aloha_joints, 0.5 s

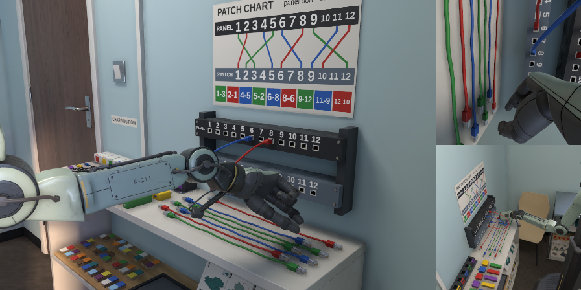R joints -57 10 86 -15 -33 -48, 494 519 74, 80 8 -59, -6 100 5, 13, tips 19 33 149, 21 79 150, 8 52 90, -14 48 80. Torso joints 701. Base. Camera 698 -254 411, -45 87 -20, 89 45 0
[-0.988, 0.178, 1.495, -0.258, -0.576, -0.831, 0.11, 0.019, 0.033, 0.149, 0.021, 0.079, 0.150, 0.008, 0.052, 0.090, -0.014, 0.048, 0.080, 0.701, 0.000, 0.000, 0.000]

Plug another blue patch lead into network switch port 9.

[-1.108, 0.252, 1.260, -0.731, -0.468, -0.330, 0.11, 0.019, 0.033, 0.149, 0.020, 0.079, 0.150, 0.008, 0.052, 0.089, -0.014, 0.048, 0.080, 0.701, 0.000, 0.000, 0.001]
